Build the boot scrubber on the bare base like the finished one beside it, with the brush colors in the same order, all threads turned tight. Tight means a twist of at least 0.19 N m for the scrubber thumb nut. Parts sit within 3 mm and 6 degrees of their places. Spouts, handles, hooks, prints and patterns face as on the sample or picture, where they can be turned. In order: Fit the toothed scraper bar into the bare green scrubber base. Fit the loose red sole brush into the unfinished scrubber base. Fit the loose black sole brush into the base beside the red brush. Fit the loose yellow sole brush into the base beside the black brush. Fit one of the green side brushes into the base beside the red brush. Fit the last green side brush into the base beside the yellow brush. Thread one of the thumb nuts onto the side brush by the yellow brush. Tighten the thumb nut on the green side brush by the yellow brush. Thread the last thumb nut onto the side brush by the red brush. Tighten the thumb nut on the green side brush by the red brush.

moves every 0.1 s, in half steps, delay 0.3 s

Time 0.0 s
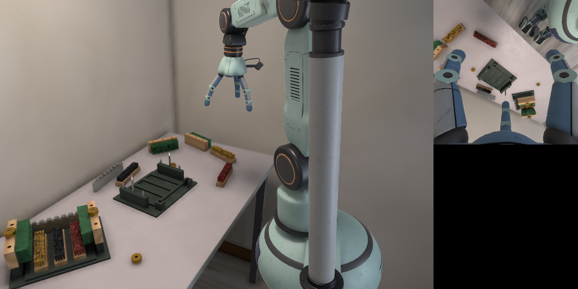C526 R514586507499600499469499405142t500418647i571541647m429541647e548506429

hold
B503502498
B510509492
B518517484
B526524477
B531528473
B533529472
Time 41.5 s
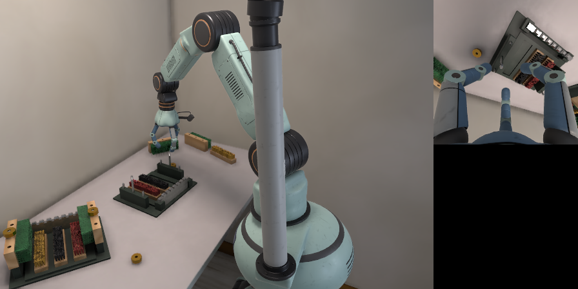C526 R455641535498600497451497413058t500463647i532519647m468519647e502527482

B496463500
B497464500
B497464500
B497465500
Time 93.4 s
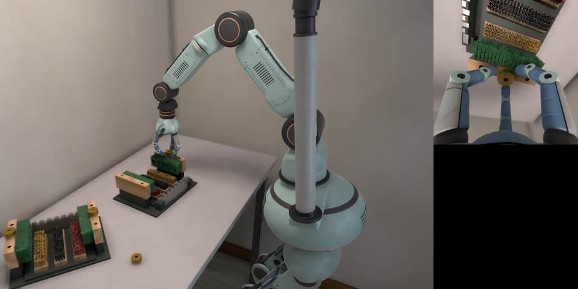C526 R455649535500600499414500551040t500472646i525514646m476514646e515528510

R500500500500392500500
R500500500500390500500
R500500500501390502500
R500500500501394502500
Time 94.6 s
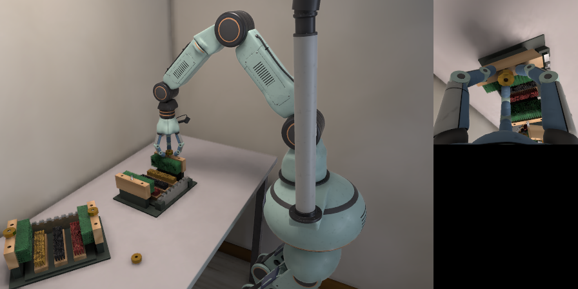C526 R455649535500600499527499404040t500472646i525514646m476514646e515528510

hold
hold
R500500500500500500500
hold
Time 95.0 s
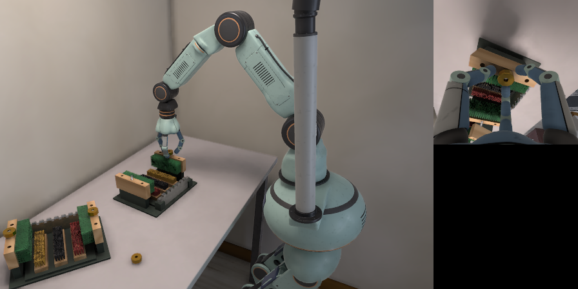C526 R455649535500600499582500443040t500472646i525514646m476514646e515528510

hold
R499496498t500504500i496498500m504498500
R499494498500502500500
R500494500500504500500t500504500i496498500m504498500
R500498500500506500500t500504500i496498500m504498500
R500500500500510500500t500504500i496498500m503498500
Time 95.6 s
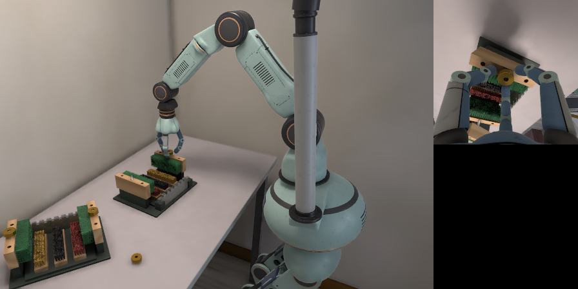C526 R455649535500600499582500443036t500474646i523513647m478513646e516528510

R500500500500518500500t500502500i496498499m503498499
R500500500500554500500t500511495i485492492m514491492
R500500500500590500500t500517492i477488487m522487487
R498500501500606500500m520488488
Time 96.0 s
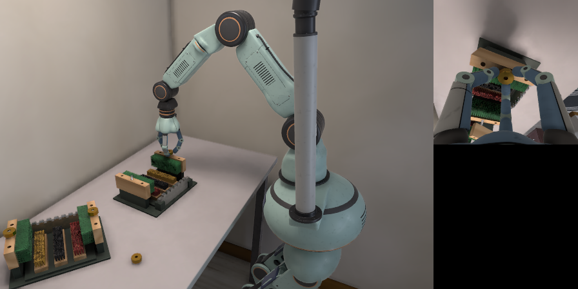C526 R455648535500600499577500436027t500478646i519510647m482511646e516528510

R498498501500610500500t500517492i476488486m522487487
R500498500500612500500t500518490i474487484m524485484
R499498498500610500500
R497498499500612500500m523485485
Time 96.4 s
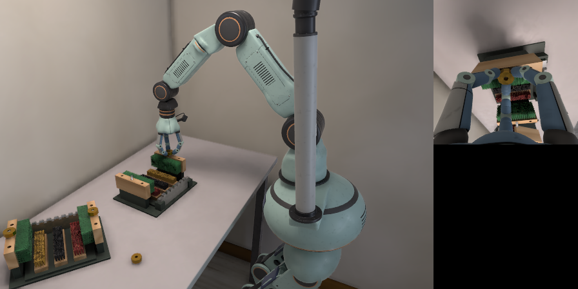C526 R455648535500600499523499403023t500481645i518509646m484510645e516528510

R498498501500608500500t500518491i475489485
R498498501500610500500
R498498501500608500500i474489484
R498498501500610500500
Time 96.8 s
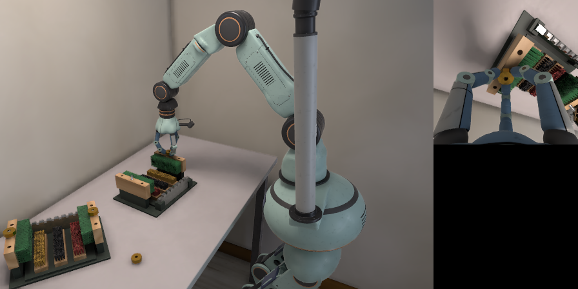C526 R455649535500600499435499424022t500481645i518508646m484510645e516528510

R498498501498610501500
R498498501498610501500
R498498501500612500500
R498498501500610500500
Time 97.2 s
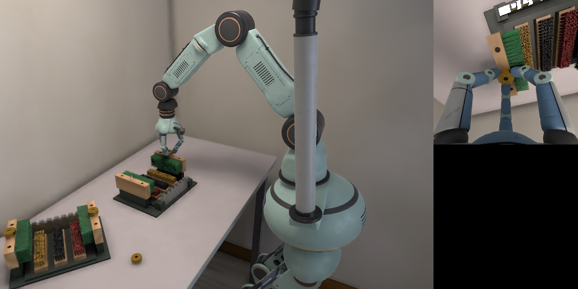C526 R455649535500600499401500486022t500480645i518508645m484510645e516528510

R498498501500610500500i474490485
R498498501500608500500
R498498501500612500500
R500498500500610500500
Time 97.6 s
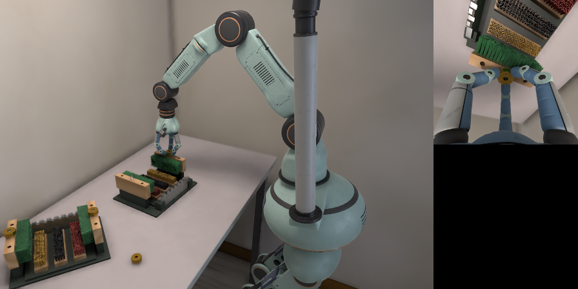C526 R455649535500600499430501571022t500480645i517508645m484509645e516528510

R500498500500610500500t500518491i476490486m523487486
R500498500500610500500
R500498500500608500500t500517491i477490486
R500498500500610500500
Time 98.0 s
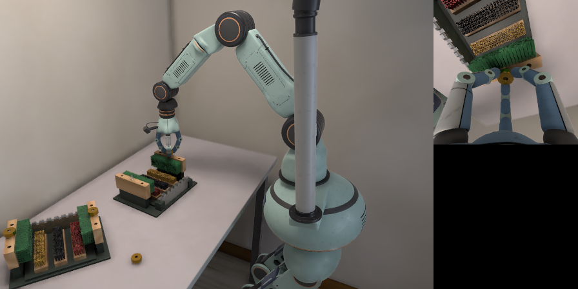C526 R455649535500600499496501600022t500481645i517509645m483509645e516528510

R500498500500612500500
R500498500500612500500
R500498500500610500500
R500498500500608500500
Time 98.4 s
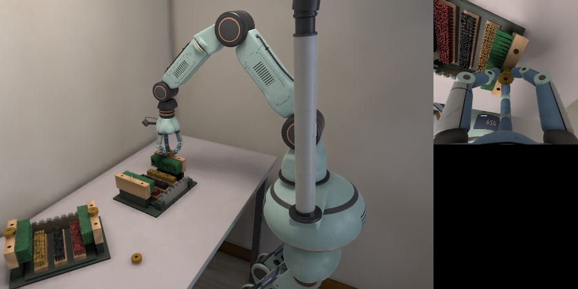C526 R455649535500600499570501571022t500481645i517509645m483510646e516528510

R500498500500602500500
R499498498500564500500
hold
Rt500515493i479492488m520488488
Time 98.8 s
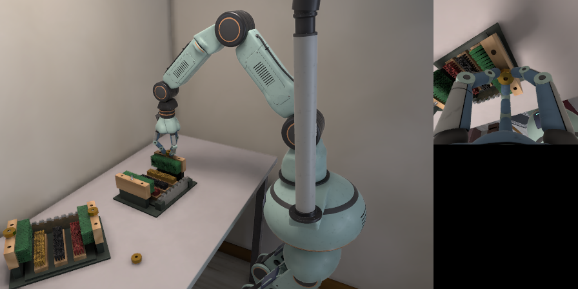C526 R455649535500600499599500487022t500481645i517509646m483510646e516528510

Rt500516492i476490487m522486486
Rt500513494i481492490m518489490
Rt500505498i493497497m507496497
R500498500500496500500t500499500i501500500m499500500
R500500500500488500500t500497500i502501500m497501500
R500500500500474500500t500495500i504502500m496502500
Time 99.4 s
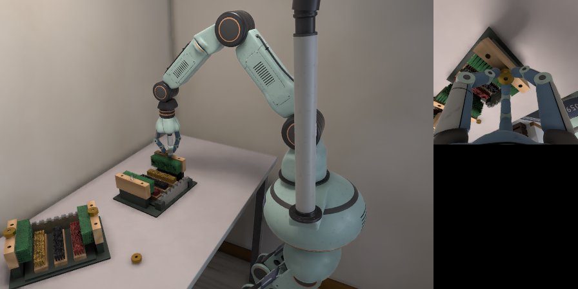C526 R455649535500600499598500478023t500481645i517509646m483510646e516528510

R500500500501442502500t500493500i505503500m494503500
R500500500501408502500t500495500
R500500500500394500500t500498501
R500500500502390499500t500499501
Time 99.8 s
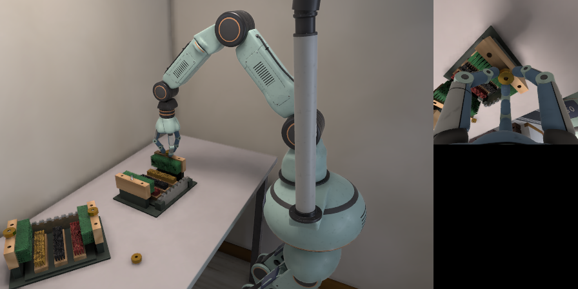C526 R455649535500600499599500488029t500477646i520511646m480511646e516528510

R500500500500394500500i501501500
R500500500500392500500
R500500500500390500500
R500500500500388500500
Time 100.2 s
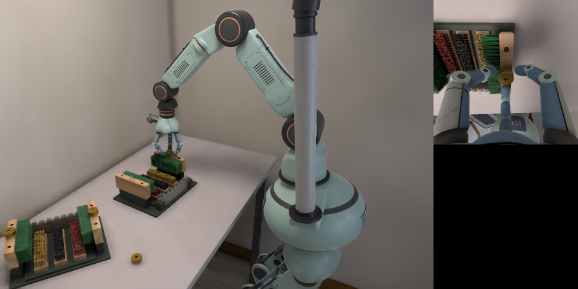C526 R455649535500600499581501559039t500472646i524513646m476514646e516528510

R500500500500392500500
R500500500500390500500
R500500500500392500500
R500500500500390500500
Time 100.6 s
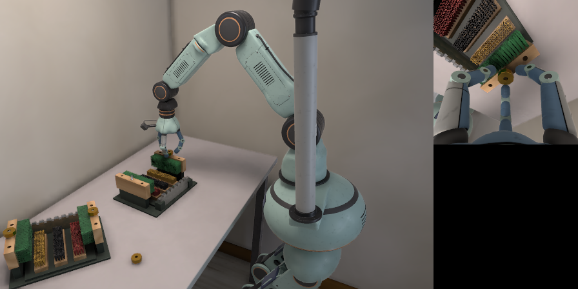C526 R455649535500600499511501599040t500472647i525514646m475514646e516528510

R500500500500392500500
R500500500500390500500
R500500500500390500500
R500500500500390500500
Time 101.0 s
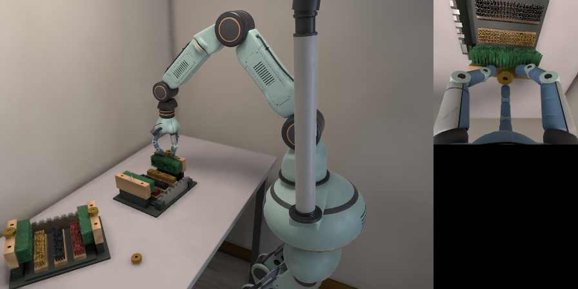C526 R455649535500600499435500576040t500472647i525514646m475514646e516528510

R500500500500390500500
R500500500500388500500
R500500500500388500500
R500500500500390500500
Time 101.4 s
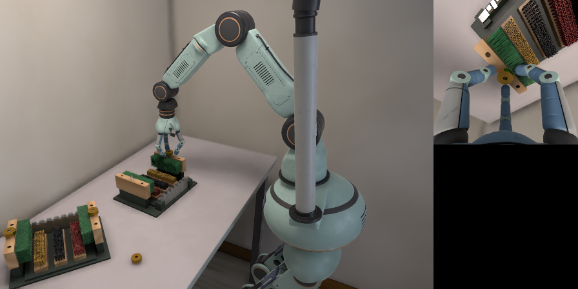C526 R455649535500600499400500493040t500472647i525514646m475514646e516528510

R500500500501392502500
R500500500501390502500
R500500500500390500500
R500500500502390499500
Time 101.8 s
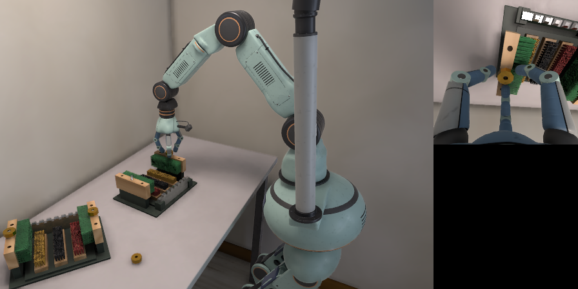C526 R455649535500600499430499429040t500472647i525514646m475514646e516528510

R500500500502390499500
R500500500500392500500
R500500500500390500500
R500500500500398500500
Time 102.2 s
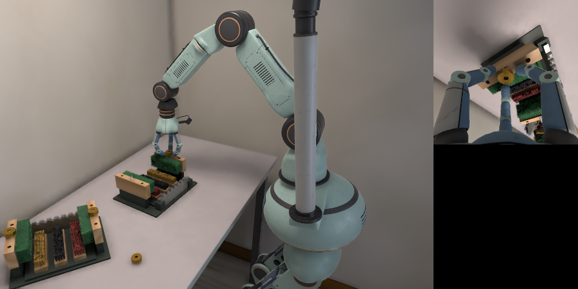C526 R455649535500600499506499400040t500472647i525514646m475514646e516528510

R500500500500436500500
hold
hold
hold
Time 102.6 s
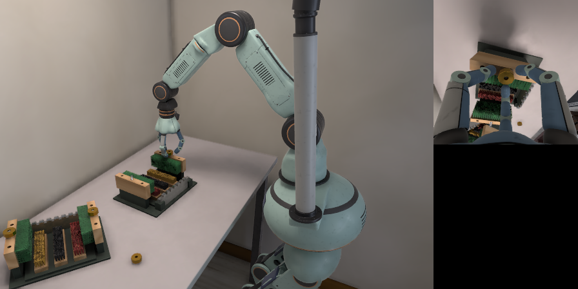C526 R455649535500600499576500435040t500472647i525514646m475514646e516528510

hold
R500498500t500505500i496498500m504498500
R500498500500502500500
R500498500500504500500t500505500i496498500
R500500500500506500500t500505500i496498500m504498500
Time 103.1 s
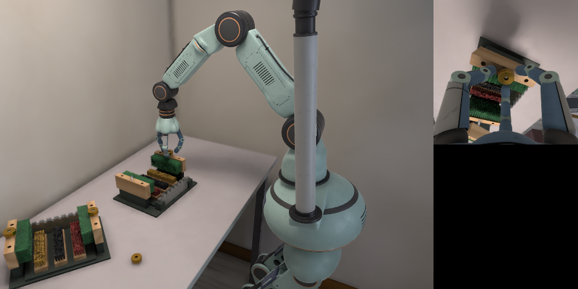C526 R455648535500600499582500443039t500473647i524514646m476513646e516528510

R500500500500508500500i496498500
R500500500500518500500t500501500i499499500m501500500
R500500500500554500500t500506498i492496497m508496497
R500500500500590500500t500514493i483491491m516491491
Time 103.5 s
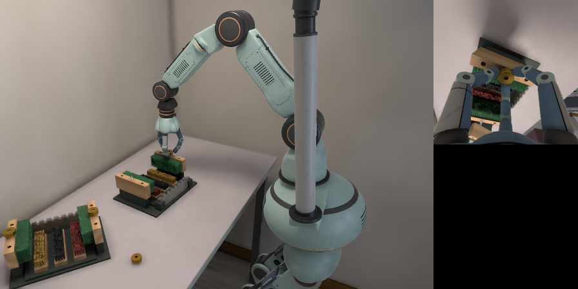C526 R455648535500600499580500440028t500479647i520511646m480511646e516528510

R500500500500604500500t500518491i478488487m521488488
R500500500500610500500t500515492i480490489m518489490
R502498499500610500500t500514493i481490489m516490491
R502498499500610500500
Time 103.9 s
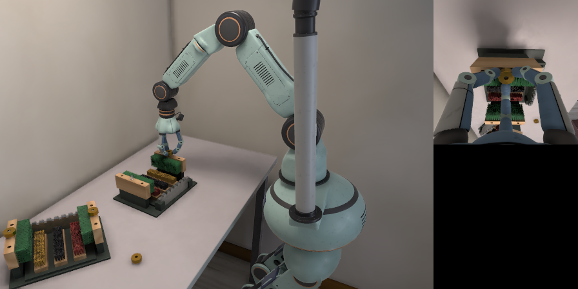C526 R455648535500600499542499409023t500481646i518510646m483510645e516528510

R500498500500610500500m517491491
R500498500500612500500
R499498498498612501500
R499498498498608501500
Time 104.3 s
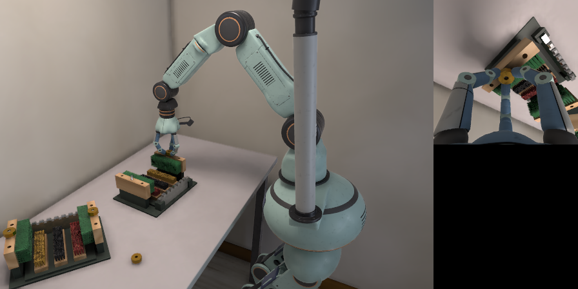C526 R455649535500600499463499407023t500481646i518510646m483509645e516528510

R499498498500610500500
R499498498500612500500t500516492i480489488m518490490
R497498499500610500500
R497498499500610500500
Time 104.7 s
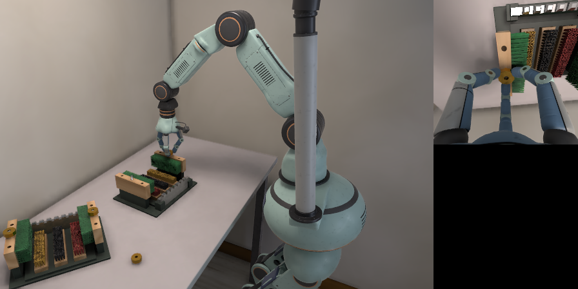C526 R455649535500600499403500475023t500481646i518510646m483510645e516528510

R497498499500610500500
R497498499500610500500
R497498499500610500500
R498498501501612502500
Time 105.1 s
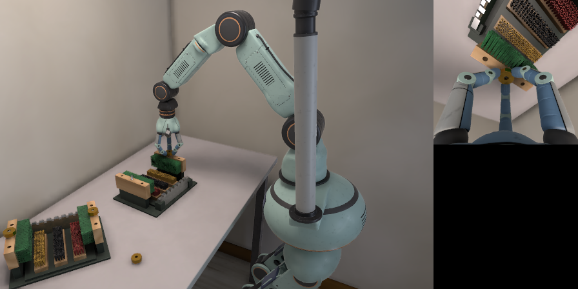C526 R455649535500600499411500546023t500481646i518510645m483509645e516528510

R498498501501610502500
R497498502498610501500
R497498502498610501500
R498498501500610500500
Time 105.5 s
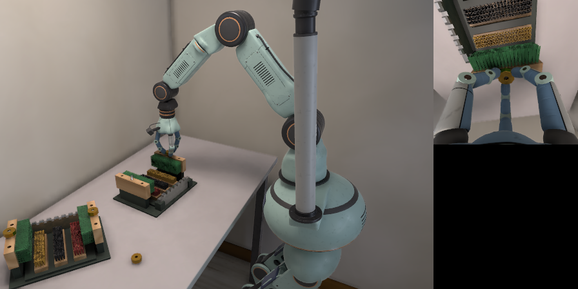C526 R455649535500600500474500597023t500481646i518510645m483509645e516528510

R498498501502610499500
R498498501500610500500
R499498503501610502500
R499498503500610500500
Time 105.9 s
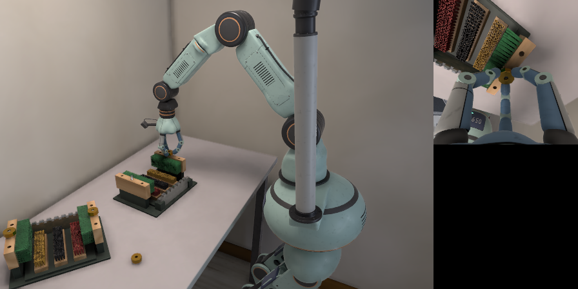C526 R455649535500600499554501584023t500481646i517510645m483509645e516528510

R499498503500608500500i481489489m519492490
R499498503500602500500
R501498502500564500500
hold
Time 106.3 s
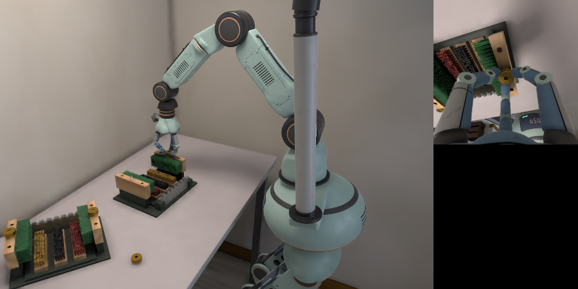C526 R455649535500600499600501506023t500481646i517510645m483509645e516528510

hold
hold
Rt500508497i490494496m510495496
R501498502500494500500t500501500i499500500m501500500
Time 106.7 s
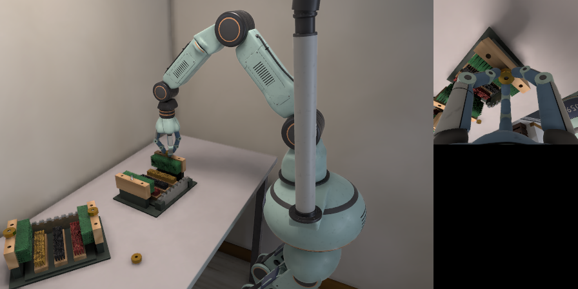C526 R455649535499600499598500478023t500481646i517510645m483510645e516528510

R501498502500486500500t500498500i502501500m498501500
R501500502500474500500t500496500i503502500m497502500
R500500500502442499500t500493500i505503500m496503500
R500500500502408499500m495504500
R500500500500394500500t500496500m497503500
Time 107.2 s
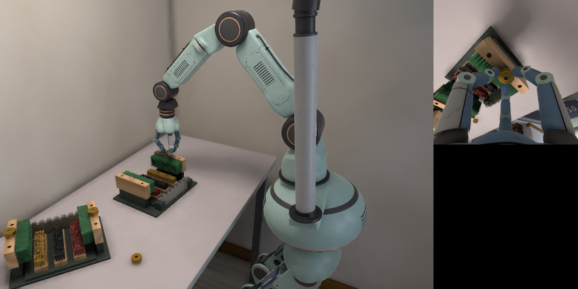C526 R455648535499600499599500485027t500479646i519511646m480510646e516528510

R500500500500392500500i502501500
R500500500500390500500t500499500
R500500500500392500500
R500500500500392500500
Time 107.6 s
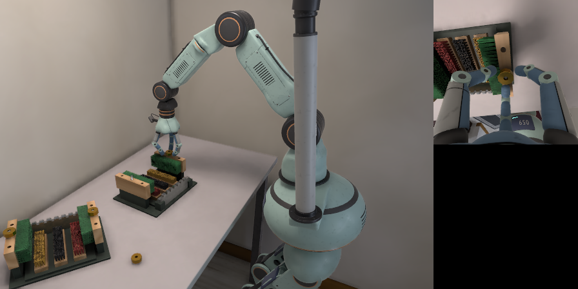C526 R455648535500600499580500560039t500473646i524514646m476514646e516528510

R500500500500390500500
R500500500500390500500
R500500500500390500500
R500500500500392500500
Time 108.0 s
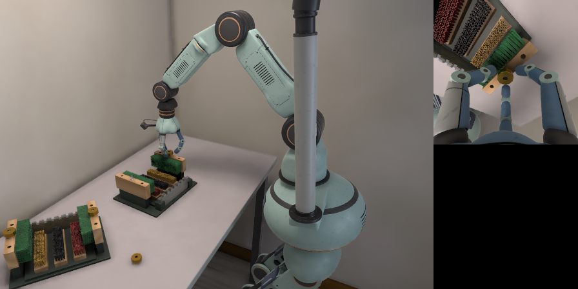C526 R455649535500600500521501598040t500472646i524514646m476515646e516528510

R500500500500392500500
R500500500500392500500
R500500500500392500500
R500500500500392500500
